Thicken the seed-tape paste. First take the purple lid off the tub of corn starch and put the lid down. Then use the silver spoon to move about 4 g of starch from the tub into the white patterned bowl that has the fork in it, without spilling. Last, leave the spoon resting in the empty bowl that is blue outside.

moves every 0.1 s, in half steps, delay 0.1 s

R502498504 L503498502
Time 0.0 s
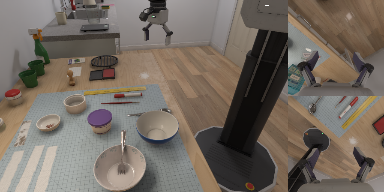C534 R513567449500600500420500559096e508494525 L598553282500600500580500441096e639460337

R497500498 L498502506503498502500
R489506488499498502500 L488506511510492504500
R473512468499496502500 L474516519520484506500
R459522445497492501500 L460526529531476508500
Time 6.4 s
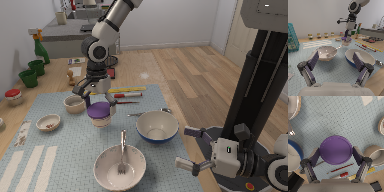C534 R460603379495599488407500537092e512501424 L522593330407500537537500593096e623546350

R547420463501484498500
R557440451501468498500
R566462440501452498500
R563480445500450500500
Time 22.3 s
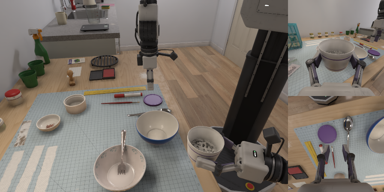C534 R505599414503600500502500400034e512470437 L535592326407500537537500593076e624532341

R481526448498488503500
R488526466
R495518482
R498508492
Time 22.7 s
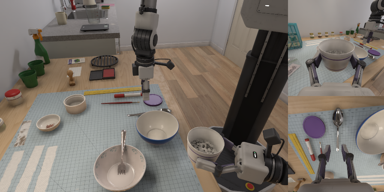C534 R500603402500600500511500401034e516475426 L535592326407500537537500593076e624532341

R503502499
hold
hold
hold
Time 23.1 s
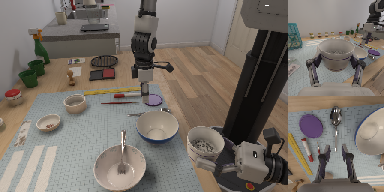C534 R500605401500600500511500401034e516477425 L535592326407500537537500593076e624532341

hold
R502498501
R502500501
hold
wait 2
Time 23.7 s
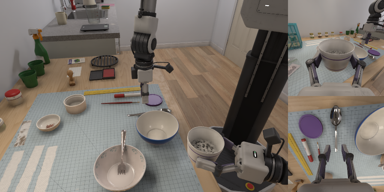C534 R500605401500600500511500401034e516477425 L535592326407500537537500593076e624532341

R502510501502502501500
R499524502502504501500
R497544501500504500500
R497556501500504500495
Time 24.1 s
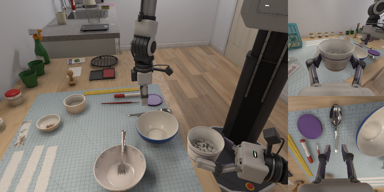C534 R499609401500600500509500400034e516479424 L535592326407500537537500593076e624532341

R499558502
R502548501499502502493
R503534502
R505526503
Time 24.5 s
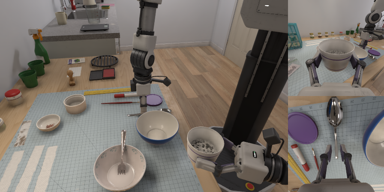C534 R498620401500600500508500400026e515489421 L534592326407500537537500593076e624532341

R503520502
R503516502
R502512501
R502506501
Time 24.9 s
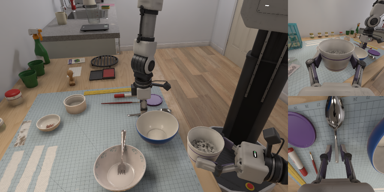C534 R499624401500600500508500400026e515494420 L535592326407500537537500593076e624532341

hold
R503500502
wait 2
R503500502500500500490
R503498502500500500490
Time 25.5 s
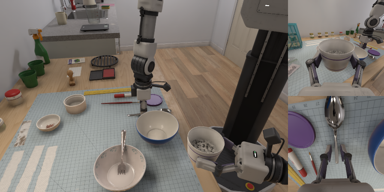C534 R498625401500600500508500400026e515495420 L535592326407500537537500593076e624532341

R503498502500500500490
R504498500500500500484
hold
hold
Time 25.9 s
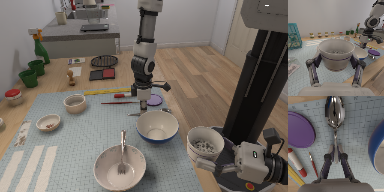C534 R499625401500600500508500400009e515495420 L535592326407500537537500593076e624532341

hold
R502498501500500500511
hold
hold
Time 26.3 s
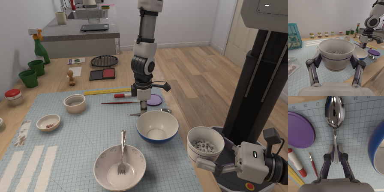C534 R499625401500600500508500400018e515495420 L535592326407500537537500593076e624532341

R503498502
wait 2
R503498502497500501500
R503496502493500500500
R505496503487500499500
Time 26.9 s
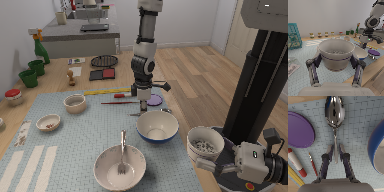C534 R499625401500600499508499400020e515495420 L535592326407500537537500593076e624532341

R503494502482500498500
R501494503484500499500
R499494502490500501500
R500496500496500500480
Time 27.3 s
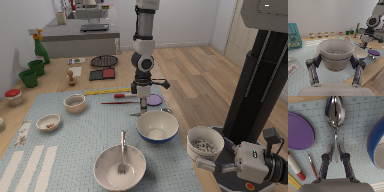C534 R498624401501599489507489401020e513494424 L535592326407500537537500593076e624532341

hold
R502498501
hold
R502496501
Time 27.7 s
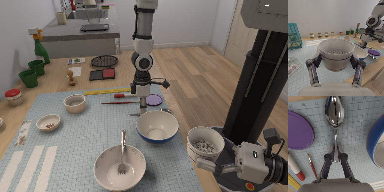C534 R498624401501599488507488401009e512494425 L535592326407500537537500593076e624532341

hold
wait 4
R504500500
hold
hold
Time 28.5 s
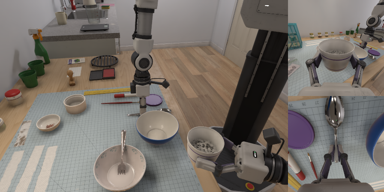C534 R498624401501599488507488401009e512493425 L535592326407500537537500593076e624532341

hold
R504498500497500501511
hold
hold
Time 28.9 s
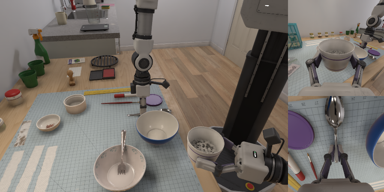C534 R498624401501599487507487401009e512494425 L535592326407500537537500593076e624532341

R503498502500500500500
hold
hold
hold
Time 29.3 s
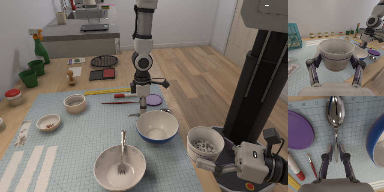C534 R498624401501599487507487401021e512493425 L535592326407500537537500593076e624532341

hold
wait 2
R504498500502500501500
R504500500504500500500
R504500498507500500500
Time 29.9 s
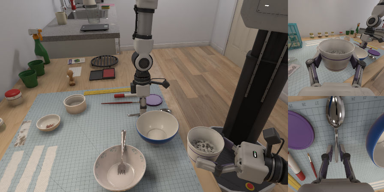C534 R498624401501599488507488401021e512493425 L535592326407500537537500593076e624532341

R504500498512500500500
R504500498513500501500
R503500499515500502500
R502498501515500502500
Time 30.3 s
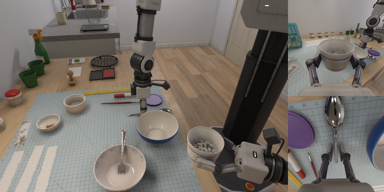C534 R498624401501600495508495400021e514494422 L535592326407500537537500593076e624532341

R502498501512500503500
R502498501508500503500
hold
hold
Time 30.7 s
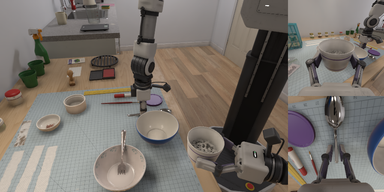C534 R498624401500600503508503400021e516495419 L535592326407500537537500593076e624532341

hold
R503498502500500500480
hold
hold
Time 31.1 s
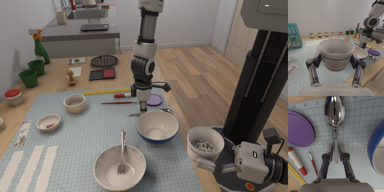C534 R498624401500600503508503400011e516495419 L535592326407500537537500593076e624532341

R502496501
hold
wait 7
R504490500
R504482500
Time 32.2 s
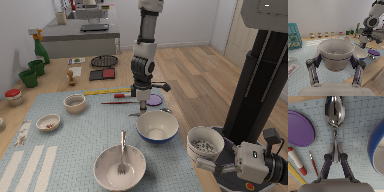C534 R498624401500600503508503400009e516495419 L535592326407500537537500593076e624532341

R504462500
R504444500
R504422498
R504408493
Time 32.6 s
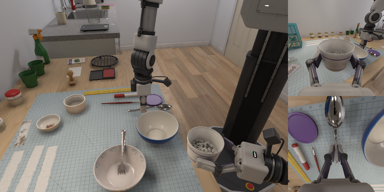C534 R498617400499600502508502400009e516489420 L535592326407500537537500593076e624532341

R509400486502504501500
R512400481502512501500
R518406469502526504500 L503496502497500501500
R520414458502540508500 L502496501494500498500
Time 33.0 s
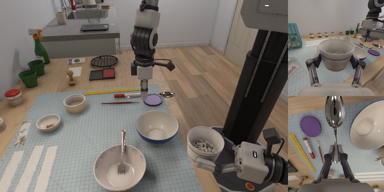C534 R499598397498600502502502400009e519473423 L535592326407500537537500593076e624532341

R525422449504552512500 L499496502489502495500
R527428446504558512500 L499494502483502494500
R528432444506560513500 L498494503479502492500
R525436445506560516500 L496494502475502491500
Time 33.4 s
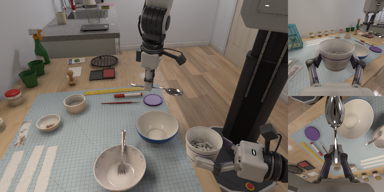C534 R504583387492599507467504406009e531462418 L534592326407506537538507592076e623529341

R526442448510558518500 L493494503473504490500
R524452451514554519500 L496492502471504489500
R523460453519552519500 L495492504471502489500
R522466455522550518500 L493494503471502489500
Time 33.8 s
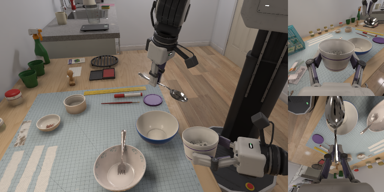C534 R508572377484597519434504425009e545458409 L532591326409519537540521589076e621522341

R522470457522548518500 L493496503473504487500
R521472459523548517500 L493494503474504488500
R523476460521544516500 L493492503473502490500
R521484459519540515500 L495494504473502490500
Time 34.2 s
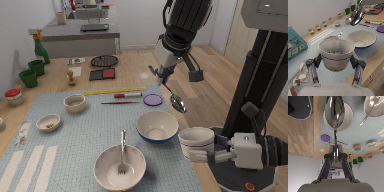C534 R513566368483590539412504452009e554465400 L531591326412532534544534583076e618514342

R519502462514528511500 L495494504471504489500
R515518465507516507500 L494494501473504490500
R512524474502506504500 L494494501476504489500
R509520482 L496494502479502492500
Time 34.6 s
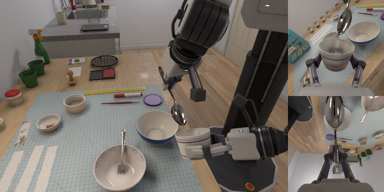C534 R516567360484585550405501468009e555478394 L529590326415544529549545575076e616507345

R504510493500500500500 L500494504485500493500
L500496504490500496500
hold
R503498502
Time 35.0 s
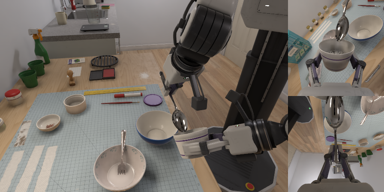C534 R517569358484585550405501469009e555483393 L528590326417550525551550570076e614503347

hold
hold
hold
hold
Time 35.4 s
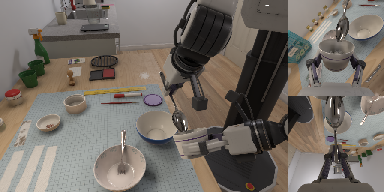C534 R517569358484585550405501468009e555483393 L528590326417550525551550570076e614503347

hold
R500498504
L502498504
hold
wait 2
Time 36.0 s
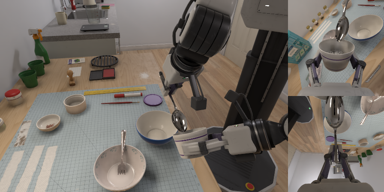C534 R516569358484585550405501468009e555483393 L528590326417550525551550570076e614503347

R507504497
R511512490497500501500
R517522485496500500500
R520528480494500501500
R518530478496500500500
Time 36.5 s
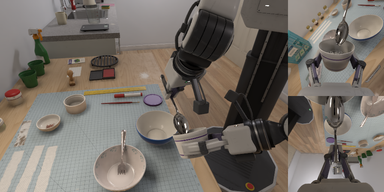C534 R518572356484586549405501468009e556485392 L528590326417550525551550570076e614503347

R514526478
R511522483496500500500
R507518488491500499500
R506516494484500495500 L502496504
